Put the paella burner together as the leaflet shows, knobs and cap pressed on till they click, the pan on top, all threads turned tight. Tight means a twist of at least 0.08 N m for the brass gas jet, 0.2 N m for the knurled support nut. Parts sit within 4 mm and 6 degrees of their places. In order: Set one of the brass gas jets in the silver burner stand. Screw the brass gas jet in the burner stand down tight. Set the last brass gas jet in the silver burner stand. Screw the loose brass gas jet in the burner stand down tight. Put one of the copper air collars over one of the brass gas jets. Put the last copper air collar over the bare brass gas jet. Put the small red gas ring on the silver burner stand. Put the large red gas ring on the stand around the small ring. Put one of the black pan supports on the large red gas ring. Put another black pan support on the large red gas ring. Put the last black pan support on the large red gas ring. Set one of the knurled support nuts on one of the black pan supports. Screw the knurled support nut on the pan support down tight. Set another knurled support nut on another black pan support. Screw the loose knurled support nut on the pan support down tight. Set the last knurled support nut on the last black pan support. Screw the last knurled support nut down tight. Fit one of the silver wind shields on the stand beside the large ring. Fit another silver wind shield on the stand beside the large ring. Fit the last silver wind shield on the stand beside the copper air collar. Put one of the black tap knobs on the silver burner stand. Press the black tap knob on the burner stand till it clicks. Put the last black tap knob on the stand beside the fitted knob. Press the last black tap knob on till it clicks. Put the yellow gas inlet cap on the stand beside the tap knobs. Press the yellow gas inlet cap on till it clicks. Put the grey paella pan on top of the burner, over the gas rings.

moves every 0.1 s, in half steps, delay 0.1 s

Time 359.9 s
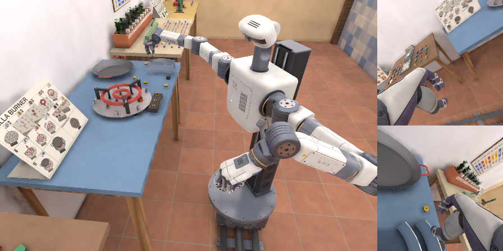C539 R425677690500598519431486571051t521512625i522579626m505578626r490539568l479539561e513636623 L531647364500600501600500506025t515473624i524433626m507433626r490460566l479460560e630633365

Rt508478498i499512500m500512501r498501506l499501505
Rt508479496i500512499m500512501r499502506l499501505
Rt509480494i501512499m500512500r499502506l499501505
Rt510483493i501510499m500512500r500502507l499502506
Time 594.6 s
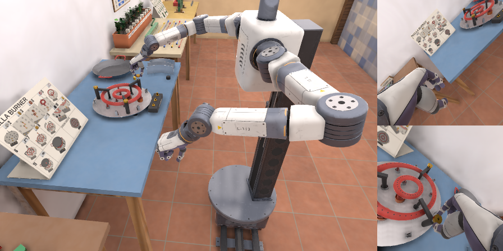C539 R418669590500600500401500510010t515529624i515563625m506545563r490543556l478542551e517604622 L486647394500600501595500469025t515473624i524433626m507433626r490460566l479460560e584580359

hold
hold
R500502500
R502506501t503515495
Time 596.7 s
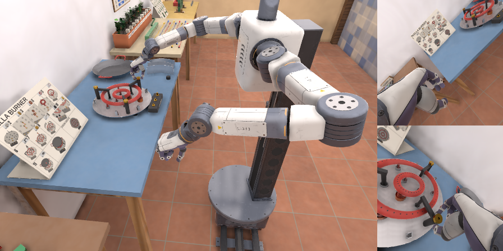C539 R418674591500600500400500510014t507526624i524566625m506545566r490542559l478541553e517606621 L486647394500600501595500469025t515473624i524433626m507433626r490460566l479460560e584580359

Rt490508500i509493500
Rt498508500i502492499m500500502r500500501
Rt505510499i496490498r500500501
Rt508510499i494490497
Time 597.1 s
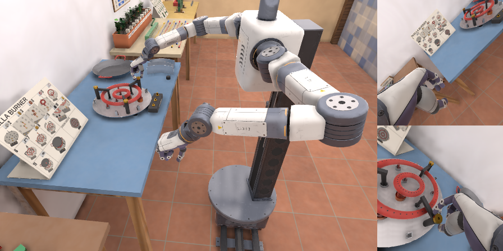C539 R418674591500600500400500510002t502535624i529558625m506545568r490542560l479541555e517606621 L486647394500600501595500469025t515473624i524433626m507433626r490460566l479460560e584580359

Rt509506500i495492498l500500501
Rt508506499i495493498r500500501
Rt509506499
Rt510506498i494493497m500500501
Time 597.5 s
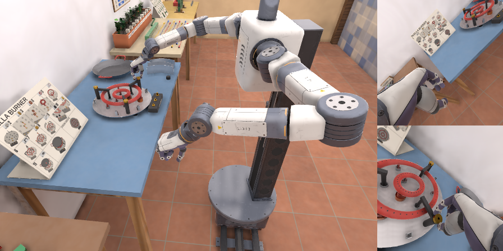C539 R418673591500600500400500510004t504533624i527559626m506545568r490542561l478541555e517606621 L486647394500600501595500469025t515473624i524433626m507433626r490460566l479460560e584580359

Rt511506498i494493497
Rt511507498i493493497
Rt511508497
Rt510510497i495491497
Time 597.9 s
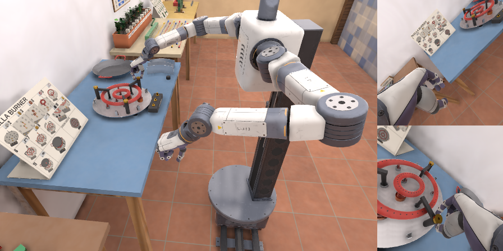C539 R418674591499600500400500510010t511529624i519563626m506545569r490542561l478541555e517606621 L486647394500600501595500469025t515473624i524433626m507433626r490460566l479460560e584580359

hold
Rt504500500i497501500
Rt502497499i499504499
Rt501496499i500504499
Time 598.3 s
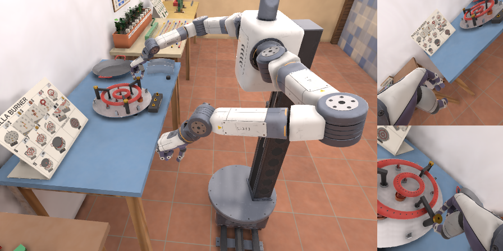C539 R418674591500600500400500510013t516528624i515565626m506545569r490542561l478541555e517606621 L486647394500600501595500469025t515473624i524433626m507433626r490460566l479460560e584580359

Rt496497500i504502500
Rt490500500i510499500
Rt486505500i513495500
Rt487507500i511493500
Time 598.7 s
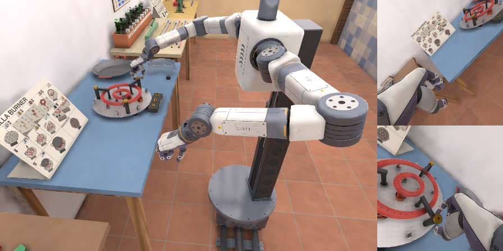C539 R418674591500600500400500510014t507526624i525566625m506545569r490542561l478541555e517606621 L486647394500600501595500469025t515473624i524433626m507433626r490460566l479460560e584580359

Rt494508500i505493499
Rt502509500i498491499
Rt508511499i495490498
Rt509507500i494492498
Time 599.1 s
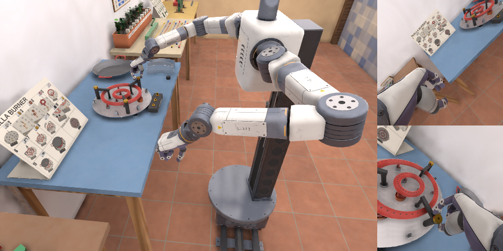C539 R418674591500600500400500510002t502534624i529558625m506545569r490542561l478541555e517606621 L486647394500600501595500469025t515473624i524433626m507433626r490460566l479460560e584580359

hold
Rt509506499i495493497
Rt509506498i495493497
Rt511506498i495493497
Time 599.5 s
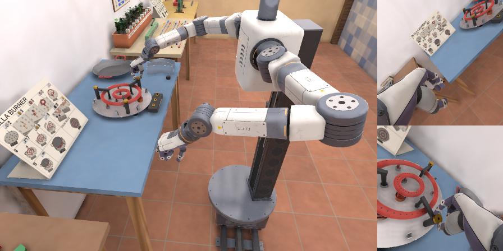C539 R418673591500600500400500510005t504533624i526560626m506545569r490542561l478541555e517606621 L486647394500600501595500469025t515473624i524433626m507433626r490460566l479460560e584580359

Rt511507498i494493497
Rt511508498i494492497
Rt511509497i495491497
Ri496490497
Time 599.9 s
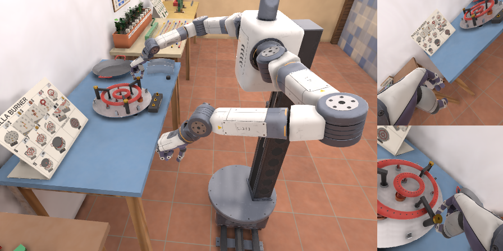C539 R418674591499600500400500510010t513529624i518563626m506545569r490542561l478541555e517606621 L486647394500600501595500469025t515473624i524433626m507433626r490460566l479460560e584580359

Rt505500499i497500499
Rt502498499i498502499
Rt501496500i499504500
Rt498497500i502503500
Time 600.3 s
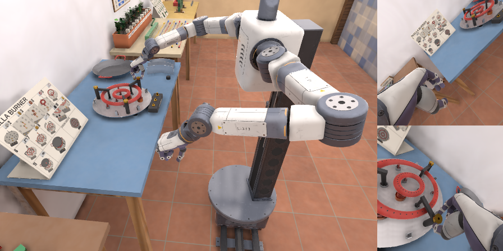C539 R418674591500600500400500510015t515526624i515566625m506545569r490542561l478541555e517606621 L486647394500600501595500469025t515473624i524433626m507433626r490460566l479460560e584580359

Rt493499500i508501500
Rt487503500i512497500
Rt486507500i513494500
Rt492508500i508493500
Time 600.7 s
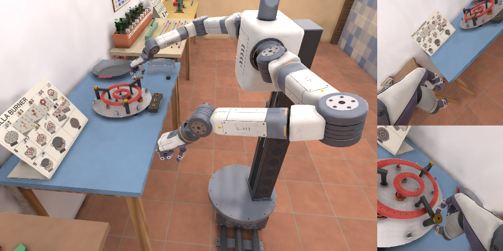C539 R418674591500600500400500510010t501529624i529563626m506545569r490542561l478541555e517606621 L486647394500600501595500469025t515473624i524433626m507433626r490460566l479460560e584580359

Rt500509500i501492499
Rt506510499i495490498
Rt508510499i494490497
Rt508506499i495492498
